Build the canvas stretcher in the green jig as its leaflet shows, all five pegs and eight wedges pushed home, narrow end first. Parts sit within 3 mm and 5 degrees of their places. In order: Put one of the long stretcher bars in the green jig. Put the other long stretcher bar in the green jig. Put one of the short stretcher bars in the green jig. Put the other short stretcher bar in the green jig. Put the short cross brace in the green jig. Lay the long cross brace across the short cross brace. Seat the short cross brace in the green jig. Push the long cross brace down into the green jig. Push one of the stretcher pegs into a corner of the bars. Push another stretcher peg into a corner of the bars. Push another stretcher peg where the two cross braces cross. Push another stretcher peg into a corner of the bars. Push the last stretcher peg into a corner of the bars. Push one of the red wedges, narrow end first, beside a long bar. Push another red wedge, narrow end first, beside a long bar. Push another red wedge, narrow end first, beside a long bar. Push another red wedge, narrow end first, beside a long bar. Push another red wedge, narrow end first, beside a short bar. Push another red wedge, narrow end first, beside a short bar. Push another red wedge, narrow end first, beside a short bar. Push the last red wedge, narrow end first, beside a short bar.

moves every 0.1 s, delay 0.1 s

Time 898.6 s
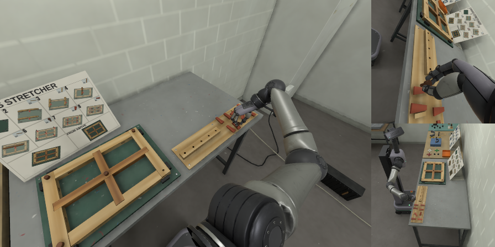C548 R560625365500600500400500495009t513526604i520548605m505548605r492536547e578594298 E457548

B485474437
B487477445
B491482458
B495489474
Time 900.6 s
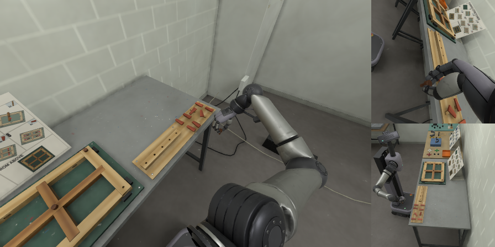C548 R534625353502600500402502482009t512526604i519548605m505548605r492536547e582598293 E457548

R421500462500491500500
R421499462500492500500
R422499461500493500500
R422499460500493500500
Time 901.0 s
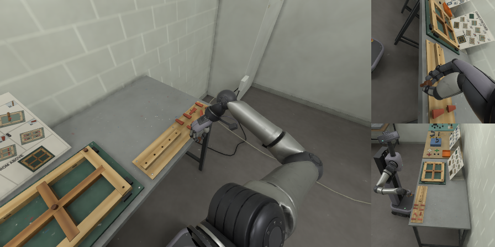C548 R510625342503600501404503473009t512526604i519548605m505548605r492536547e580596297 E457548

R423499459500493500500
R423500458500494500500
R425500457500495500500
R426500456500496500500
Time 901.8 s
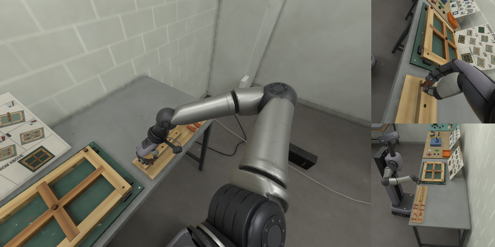C548 R460625313505600503408506462009t512526604i519548605m505548605r492536547e548553325 E457548

R438501451e416463503
R450503458500499501500e430474497
R464506467
R477510479
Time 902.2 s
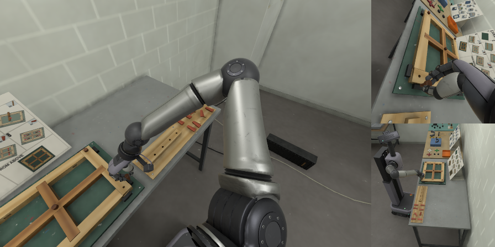C548 R444626300505600502408505461009t512526604i519548605m505548605r492536547e524543325 E457548

R488513488
R494511494
R497507498500500500500
hold
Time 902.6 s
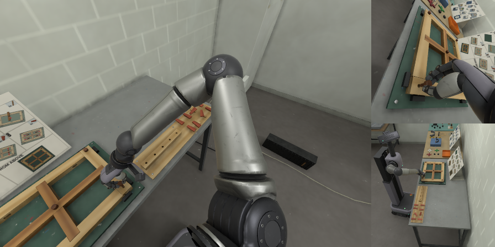C548 R441629297504600502408505461009t512526604i519548605m505548605r492536547e518542324 E457548

hold
R500500499
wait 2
R500500499
R501501499501500500500
R501503498
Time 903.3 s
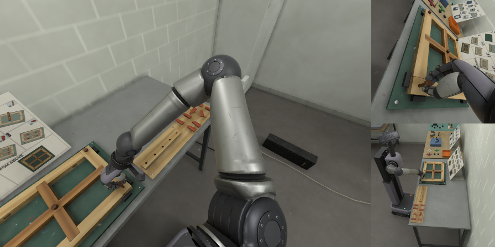C548 R441630297505600502408505461009t512526604i519548605m505548605r492536547e517542324 E457548

R501503498
R500504498
R500504499
R500504499
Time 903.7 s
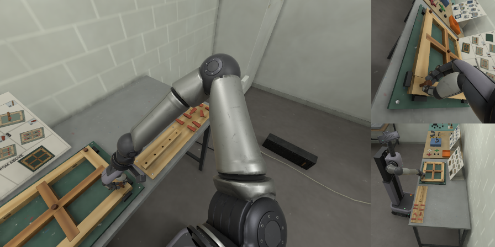C548 R441631297504600503408505461009t512526604i519548605m505548605r492536547e516541324 E457548

hold
Rt502510497
hold
hold
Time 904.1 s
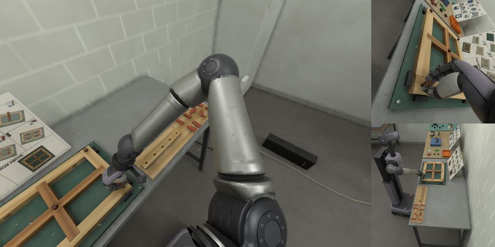C548 R441632297505600503408505461009t512526604i519548605m505548605r492536547e516541324 E457548

hold
hold
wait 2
R499502499497500498500
R499504500493500496500
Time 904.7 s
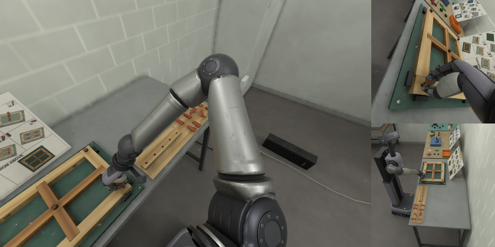C548 R441632297505600503408505461009t513526604i520548605m505548605r492536547e516542324 E457548

R499505501493500496500
R500505500
R500504499
R500505498501500501500
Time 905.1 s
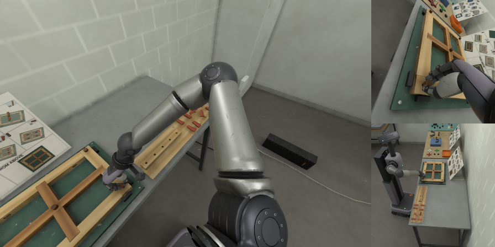C548 R441633297508600496408506460009t513526604i520548605m505548605r492536547e517548327 E457548

R500505497504500502500
R501506497505500503500
R501506497t500509497
R500505498
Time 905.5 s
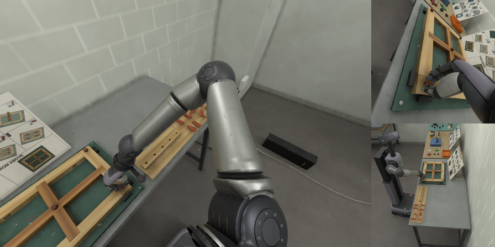C548 R441635297506600500408506461009t513526604i520548605m505548605r492536547e514544325 E457548

R500504499
R500502499501500500500
hold
hold
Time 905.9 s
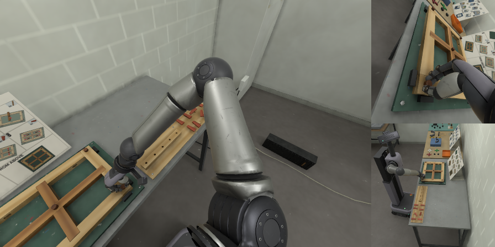C548 R441636297505600501408505461009t513526604i519548605m505548605r492536547e513543324 E457548

hold
hold
Rt500507498i500497499m500497499
Rt500503500i500499500m500499500
Rt500499500i500501500m500501500
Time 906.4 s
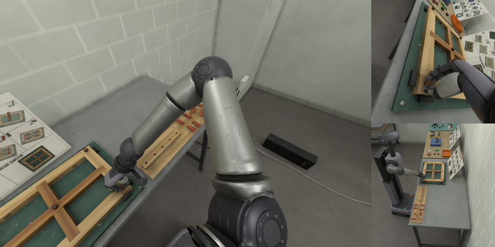C548 R441636297505600501408505461009t512526604i520547605m505548605r492536547e513543324 E457548

Rt500498500i500503500m500502500
Rt500497500i500504500m500504500
Rt500496499i500505500m500505500
Rt500493500i501513501m500513501r500499504
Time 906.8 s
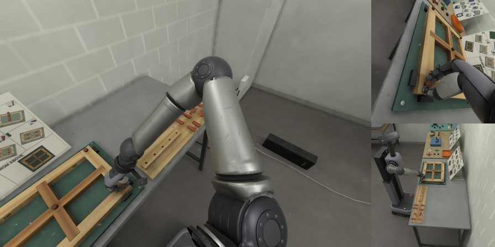C548 R441636297505600501408505461014t512523604i519549604m505550604r492536547e513543324 E457548

Rt500496500i500515501m500514501r500498505
Ri500515501m500514501r500498506
Ri500512500m501510500r500499504
R499501499i500509500m501507500r500500503
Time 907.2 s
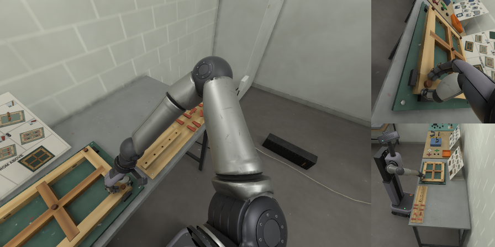C548 R441636297505600501408505461031t512518604i519561605m505562604r492534553e513543324 E457548

R499495499i501507501m501504501r500500502
R500488499i501504501
R500480499i501499501m500499501
R500476499i500494500m500495500
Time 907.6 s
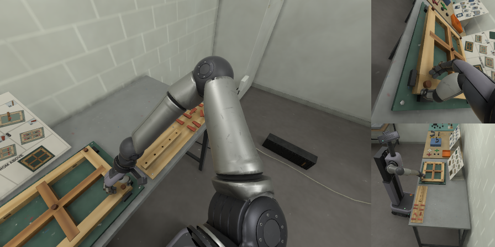C548 R441634297505600501408505461037t512518604i520568605m506567605r492534555e515542324 E457548

R500480499i500493500m500494500
hold
hold
hold
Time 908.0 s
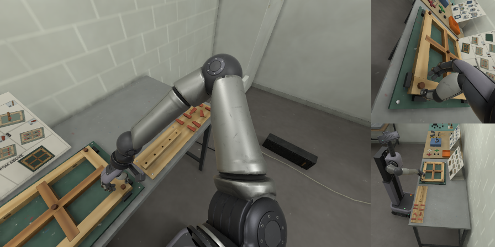C548 R441629297505600501408506461030t512518604i520561605m506561605r492534555e518541324 E457548

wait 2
Rt500499500i499501500m499499500
Rt500493501i498508501m499492495
Rt500483501i496518501m499482483
Rt501476500i496524499m500477467
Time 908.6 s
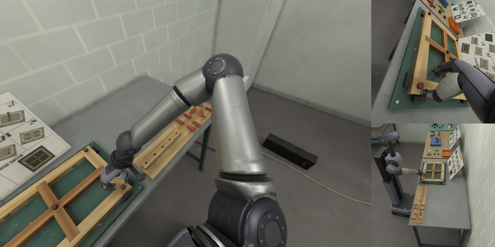C548 R441629297505600501408506461033t512515605i519565606m505556602r492534555e518541324 E457548

Rt501478498i495520497m500484464
Ri498511498m500495477
Ri497504498m501499491
Rm500500496
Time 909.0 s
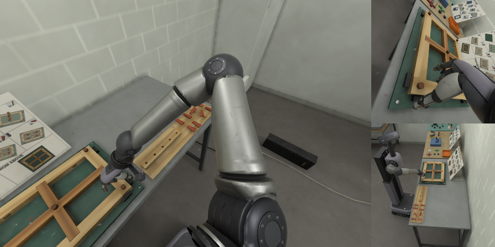C548 R441629297505600501408506461058t513492604i514588604m505537566r492534555e518542324 E457548

hold
Rm500500498
hold
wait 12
R504499504499502500500t500505501i500498500
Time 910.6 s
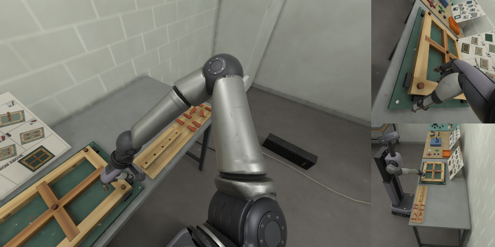C548 R441629297505600501408506461058t513490603i513585605m505537563r492534555e518542324 E457548

R509499512498504500500t500509501i500489500
R520500525497509500500e536514508
R530500538496513500500t499506500
R541500551494518500500t499506500
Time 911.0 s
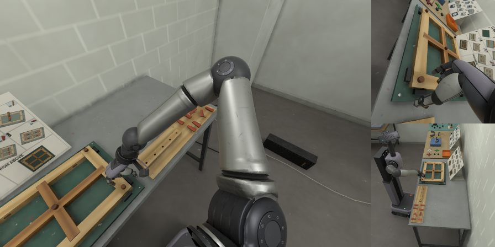C548 R446629303505600498405504468044t513499604i513574605m505537563r492534555e527545326 E457548

R549500559494522501500t500502500i500499500
R554500562495524501500t500507501i500494501m500500499
R556499563496525501500t500502500i500501500m501500500e576542482
R556499562497525501500t500502500i500502500m501500500
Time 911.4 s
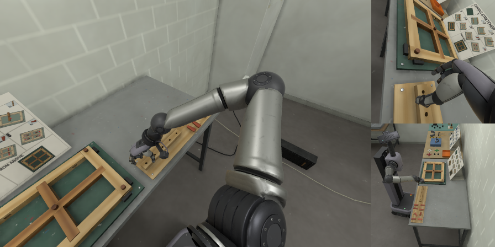C548 R462629323502600491400502492037t513504605i513571606m505537562r492534555e551555324 E457548

R556500562498525502500m500500501
R556501561499525502500m499500500
R556501561501526501500e542577465
R556502561502527500500
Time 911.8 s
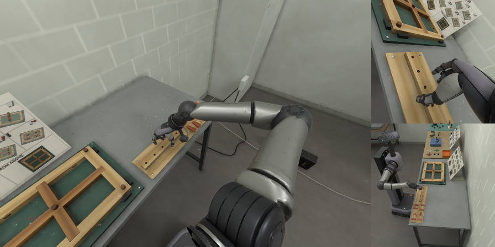C548 R479628343496599489402498519039t513504605i513574605m505537562r492534555e571577314 E457548

R558501563503527499500
R559501564504528498500
R558500564505527497500
R554499561506526496500
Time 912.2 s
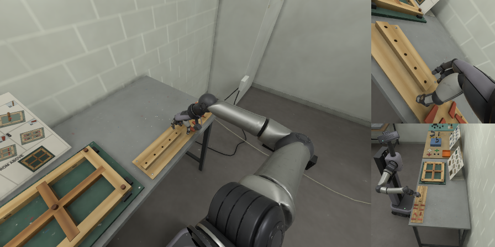C548 R497629363494600494412498547039t513504605i513574605m505537562r492534555e576590306 E457548

R549499555506523496500e501505497
R538503544506519496500
R527509532504514497500
R515514519503508498500
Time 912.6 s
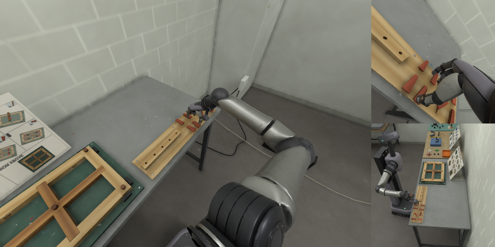C548 R510630377497600499423498564039t513504605i513574605m505537562r492534555e576591306 E457548

R507517510
R503513504
hold
hold
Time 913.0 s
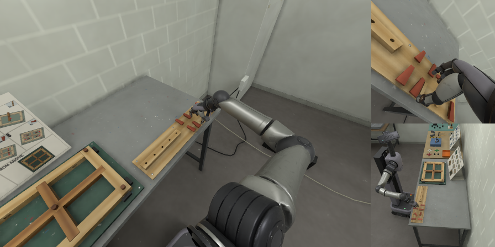C548 R513635381498600501426498567039t513504605i513574605m505537562r492534555e576590306 E457548

hold
hold
R499509499500501500500
R499518499500502500500
R499523499
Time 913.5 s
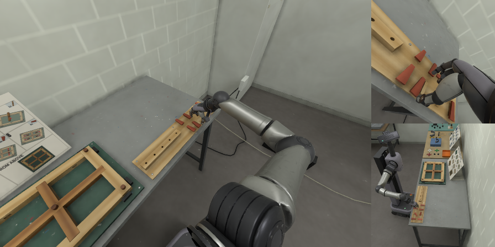C548 R513636381498600502426498568039t513504605i513574605m505537562r492534555e576590306 E457548

R499522499
R499515499
hold
hold
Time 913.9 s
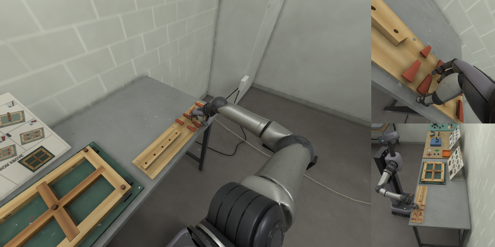C548 R513643381498600501427498569039t513504605i513574605m505537562r492534555e576590306 E457548

hold
hold
Rt500504500i500496500
Ri500495500
Rt500504500
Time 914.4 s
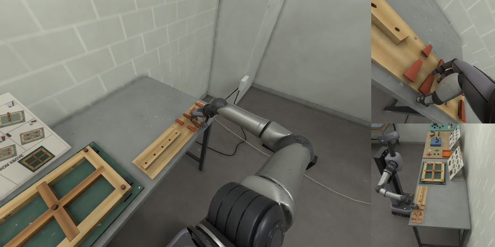C548 R513643381498600501427498569036t513506605i513573605m505537562r492534555e576590306 E457548

Rt500504500i500495500
Ri500495500
Rt500503500i500495500
Ri500497500
Rt500503500i500497500m501500498r500500498
Rt500505500i500496500m501500497
Rr500500497
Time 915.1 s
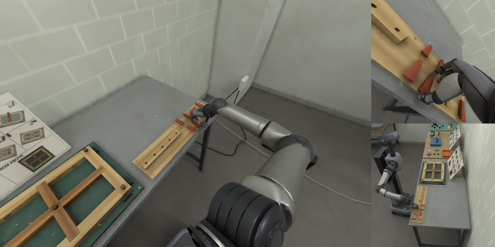C548 R513643381498600502427498569031t512509605i512569605m505537561r492534554e576590306 E457548

Rm500500497
hold
hold
R499497499
R499494499
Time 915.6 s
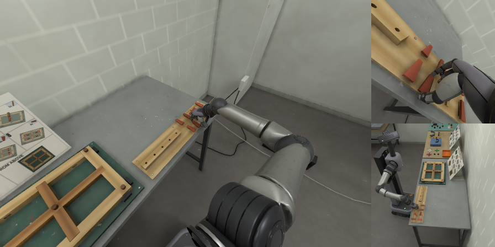C548 R513643381498600501427498569030t512509605i512569606m505537558r492534552e576590306 E457548

R499491499
R499490499
R499492499
hold
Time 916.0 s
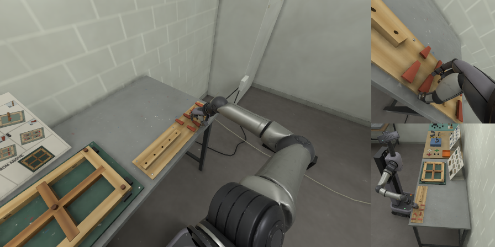C548 R513641380498600501427498569030t512509605i512569606m505537558r492534552e576590306 E457548

hold
hold
hold
R501499501500498500500
R502499504499496500500
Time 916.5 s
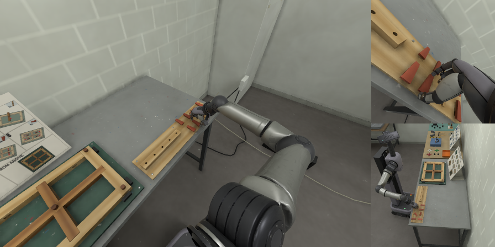C548 R512640380498600501427498569030t512509605i512569606m505537558r492534552e576590306 E457548

R503499507498494501500
R504499509497493502500
R504499509497493502500
R504499508498494502500
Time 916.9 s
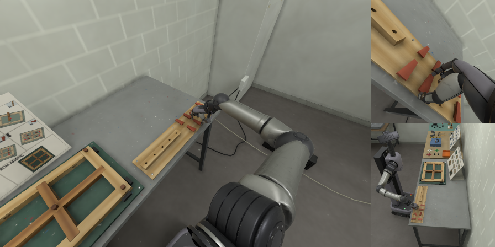C548 R514640383497600498423498563030t512509605i512569606m505537558r492534552e574587309 E457548

R502500505
R501502502e498492504
R500503500
hold
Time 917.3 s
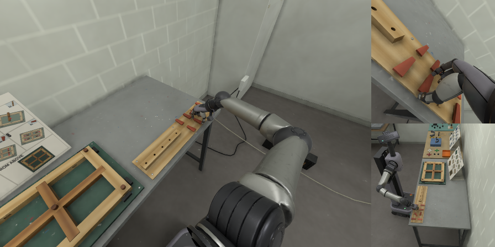C548 R514641384496600497420498561030t512509605i512569606m505537558r492534552e573585310 E457548

R500502499
hold
hold
hold
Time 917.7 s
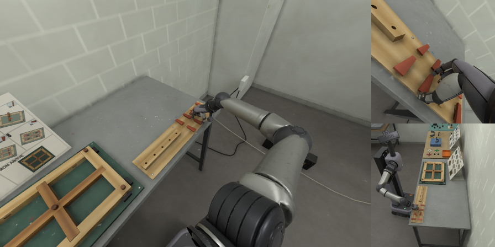C548 R515641384496600497421498561030t512509605i512569606m505537558r492534552e573585310 E457548

Rt500503500i501496500r500501499
R499499499500499500500t500501500i500499500r500500499
Rt500499500i500501500r500499500
Rt500498500i500502500r500499501
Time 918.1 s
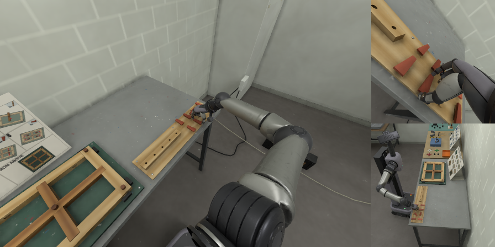C548 R515641384496600497420498560031t512509605i512569606m505537558r492534551e573584311 E457548

Rt500496500i500504500
Rt500496500i500504500
Rm500500501r500500501
Ri500502500m500500503r500500502
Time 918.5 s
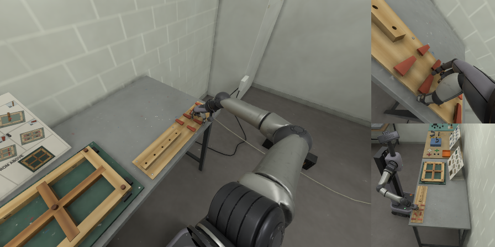C548 R514641384496600497420498560037t512505605i512574606m505537558r492533552e573584311 E457548

R500498500m500500504r500500503
R500492499
R499484499501500499500
R499478499502500497500
R499476499503500495500
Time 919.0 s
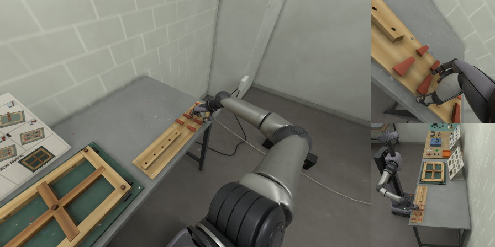C548 R515639384496600498420498560039t512504605i512574606m505537562r492533555e574585310 E457548

R499481499
hold
hold
hold
